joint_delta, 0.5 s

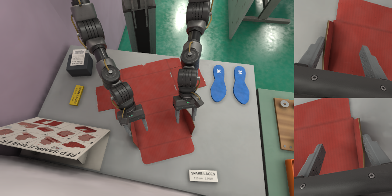R joints 32 -1 -21 55 -9 -48 24, 704 -110 71, 58 16 -80, 15 -99 -9, 69. L joints 29 -1 -26 61 2 -53 28, 686 116 70, 59 -6 -80, 2 -100 9, 65. Torso joints 915. Base. Camera 866 -50 798, -40 1 -92, 15 99 -6

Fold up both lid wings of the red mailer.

R530464527369463608486452 L524462538383442610500456 B500500500
